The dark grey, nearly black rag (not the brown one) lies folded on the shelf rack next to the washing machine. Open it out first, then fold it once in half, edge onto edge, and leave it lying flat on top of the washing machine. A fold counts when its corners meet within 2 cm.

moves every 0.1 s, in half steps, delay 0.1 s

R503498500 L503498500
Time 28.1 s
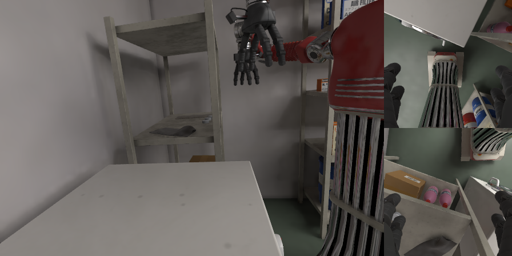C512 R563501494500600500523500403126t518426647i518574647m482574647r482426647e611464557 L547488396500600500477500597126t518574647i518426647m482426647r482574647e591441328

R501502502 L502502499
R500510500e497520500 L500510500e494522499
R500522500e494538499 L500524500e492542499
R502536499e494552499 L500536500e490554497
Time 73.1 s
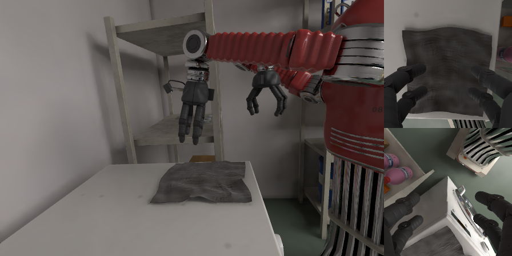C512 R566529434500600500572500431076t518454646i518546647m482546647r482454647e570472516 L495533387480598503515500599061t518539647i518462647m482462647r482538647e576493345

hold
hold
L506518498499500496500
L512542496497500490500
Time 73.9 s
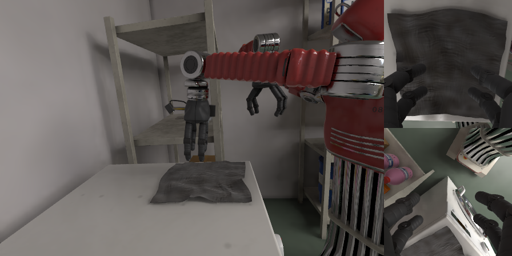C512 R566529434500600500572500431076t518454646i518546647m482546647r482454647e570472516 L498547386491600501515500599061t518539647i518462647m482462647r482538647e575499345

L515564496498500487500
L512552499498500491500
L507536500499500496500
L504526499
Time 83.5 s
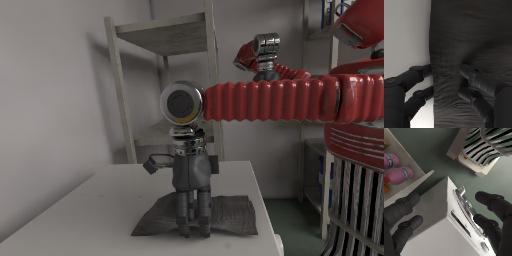C512 R566529434500600500572500431076t518454646i518546647m482546647r482454647e570472516 L495564335500600500512500599030t518523647i518477647m482477647r482523647e577509328

L502456493t500511500i500489500m500489500r500510500
L503440498t500510500i500490500m500490500r500510500
L510428510i500493500
L516420525
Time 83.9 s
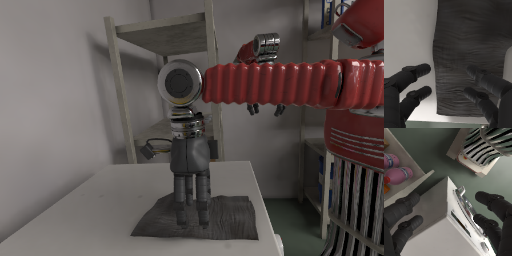C512 R566529434500600500572500431076t518454646i518546647m482546647r482454647e570472516 L496554334500600500512500599051t518534647i518467647m482467647r482533647e577505329

L519424533
L518430534
L513452525500480500500
L507476512502448499500
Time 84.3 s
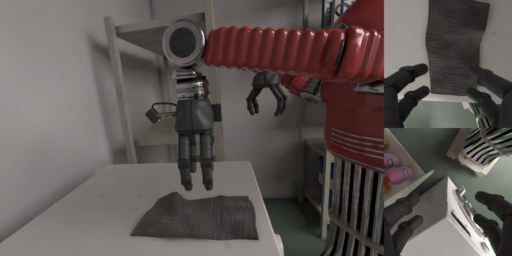C512 R566529434500600500572500431076t518454646i518546647m482546647r482454647e570472516 L499540341500600500511500599055t518536647i518464647m482465647r482535646e578497328

L502492503500418500500
L501498502500400500500
L502498499500390500500
L502496499500390500500
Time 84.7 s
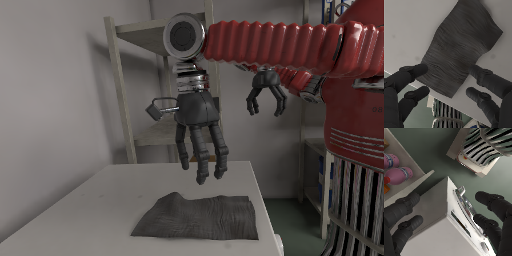C512 R566529434500600500572500431076t518454646i518546647m482546647r482454647e570473516 L499538342500600500451500587055t518536647i518464647m482465647r482535646e579496329

L503498500500394500500
L503498500500404500500
L502498499500422500500
L501496502500446500500
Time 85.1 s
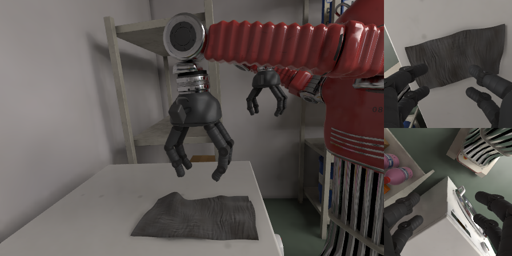C512 R566529434500600500572500431076t518454646i518546647m482546647r482454647e570472516 L499538341501600500405500531055t518536647i518464647m482465647r482535646e579496329

L501496502498468501500
hold
L502496499500496500500
hold
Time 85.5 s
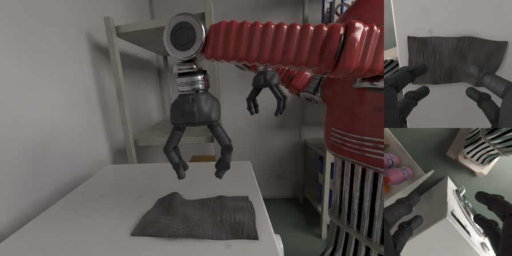C512 R566529434500600500572500431076t518454646i518546647m482546647r482454647e570472516 L499538341500600500401500512055t518536647i518464647m482465647r482535646e579496329

hold
L498520494500502500500
L493544488
L488566484500502500500
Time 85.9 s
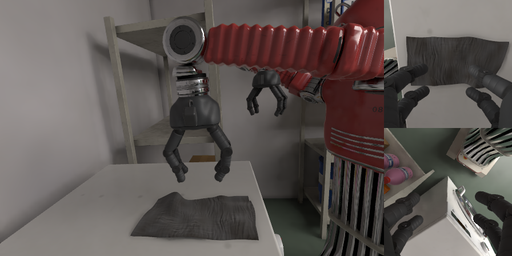C512 R566529434500600500572500431076t518454646i518546647m482546647r482454647e570472516 L499541341501600500401500512055t518536647i518464647m482465647r482535646e578497329

L485572484
L488568487500502500500
L492558489
L495544494
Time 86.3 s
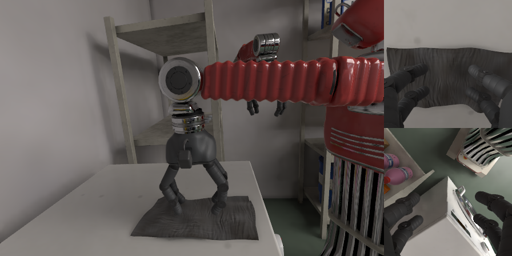C512 R566529434500600500572500431076t518454646i518546647m482546647r482454647e570473516 L496557337501600500401501513056t518536647i518464647m482465647r482535646e577504330

L500532497
L503522500
L502514499
L500506500
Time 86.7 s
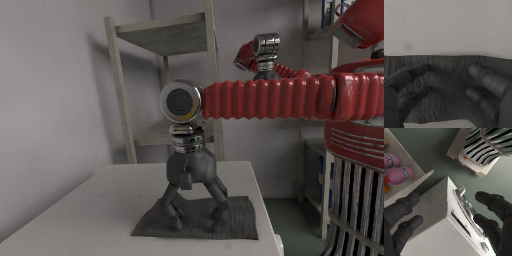C512 R566529434500600500572500431076t518454646i518546647m482546647r482454647e570472516 L495564337501600500401501513056t518536647i518464647m482465647r482535646e577509329

hold
hold
Lr500501500
hold
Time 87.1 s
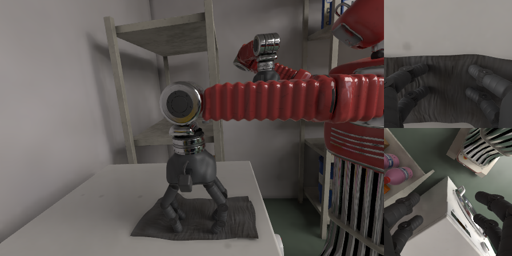C512 R566529434500600500572500431076t518454646i518546647m482546647r482454647e570472516 L495564337501600500401501513056t518536647i518464647m482464647r482535646e577509329

hold
Lm500499500r500502501
hold
hold
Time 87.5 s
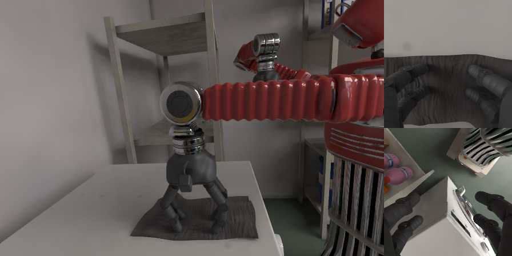C512 R566529434500600500572500431076t518454646i518546647m482546647r482454647e570473516 L495564337501600500401501513056t518536647i518464647m482464647r482535646e577509329

hold
hold
L505500514
L506502528r500503501
L509502546500502500500
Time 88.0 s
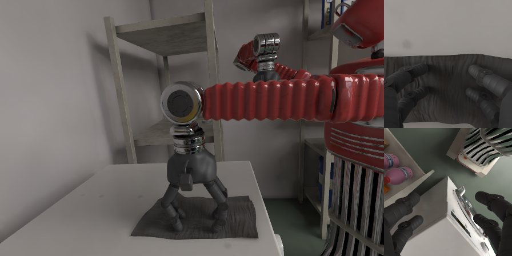C512 R566529434500600500572500431076t518454646i518546647m482546647r482454647e570473516 L496564338500600500401500513056t518536647i518464647m482464646r482536647e577509329

L511502562r500502500
L514502572e497494510
L513502578
L514502579500502500500
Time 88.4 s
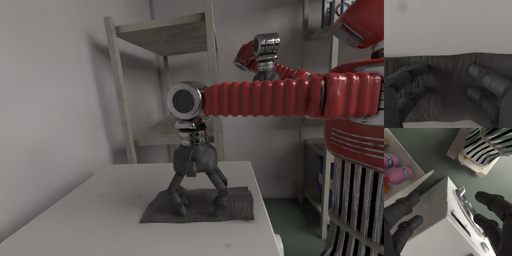C512 R566529434500600500572500431076t518454646i518546647m482546647r482454647e570472516 L497564351500600500401500514056t518536647i518464647m482464646r482537647e577508329

L515502581r500500501
L514502579r500499500
L515502581
L513502582r500499500
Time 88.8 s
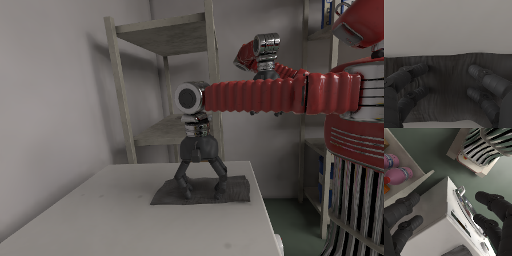C512 R566529434500600500572500431076t518454646i518546647m482546647r482454647e570472516 L500564366500600500401500514056t518536647i518464647m482464646r482537647e576508333

L515502584499502498500
L516502585m500500501
L514502586
L515502588
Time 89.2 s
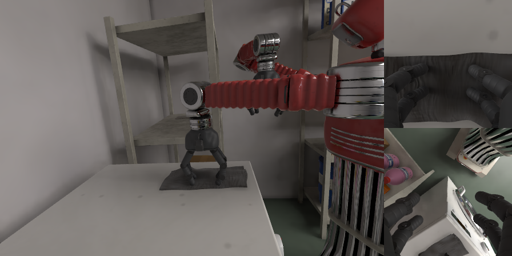C512 R566529434500600500572500431076t518454646i518546647m482546647r482454647e570472516 L503564383501600500401501515056t518536647i518464647m482464647r482536646e574508342

L514502589
L515502588
L515502588r500500501
L514502586
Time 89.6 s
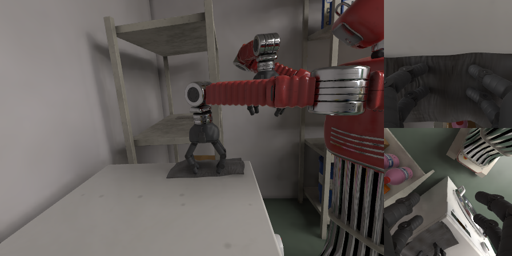C512 R566529434500600500572500431076t518454646i518546647m482546647r482454647e570472516 L505564401501600500401501515056t518536647i518464647m482464647r482536646e573508354

L513502582
L512502570
L512502556
L507502532
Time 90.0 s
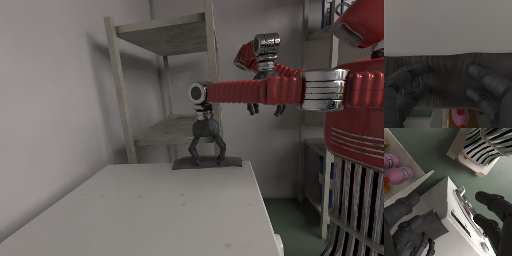C512 R566529434500600500572500431076t518454646i518546647m482546647r482454647e570472516 L508564416501600500401501515056t518536647i518464647m482464647r482536647e574508368

L505502514
L502502503
Lm500500499
L501502502500500500500
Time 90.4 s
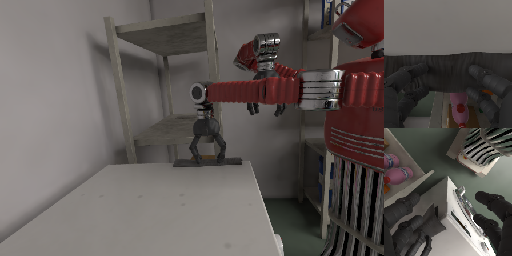C512 R566529434500600500572500431076t518454646i518546647m482546647r482454647e570472516 L508564419501600500401501515056t518536647i518464647m482464647r482536647e575508372

hold
L503502500r500501499
hold
hold
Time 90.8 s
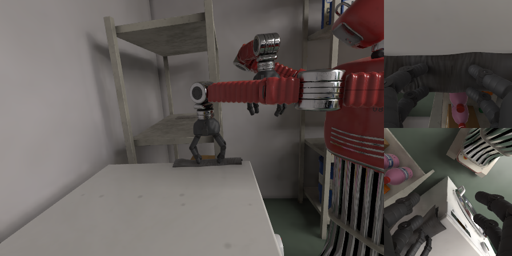C512 R566529434500600500572500431076t518454646i518546647m482546647r482454647e570472516 L508564419500600500401500515056t518536647i518464646m482464646r482536647e575508372

hold
hold
hold
Lm500499501
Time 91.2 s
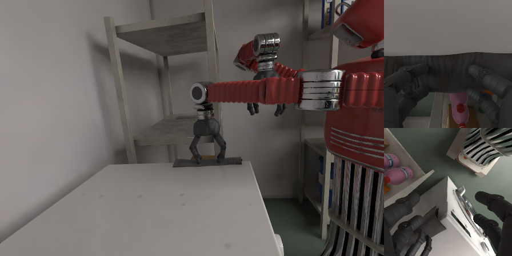C512 R566529434500600500572500431076t518454646i518546647m482546647r482454647e570472516 L508564419500600500401500515056t518536647i518464646m482464646r482536646e575508372

Lr500500501
Lt500501500
Li500499501
hold
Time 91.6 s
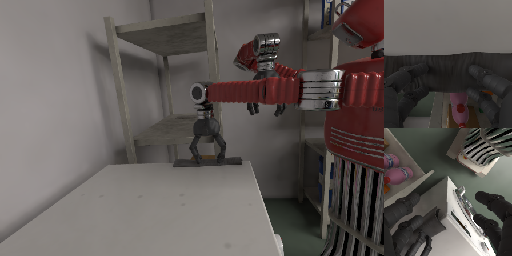C512 R566529434500600500572500431076t518454646i518546647m482546647r482454647e570472516 L508564419500600500401500515056t518536647i518464646m482464647r482536647e575508372

hold
hold
hold
L502502499
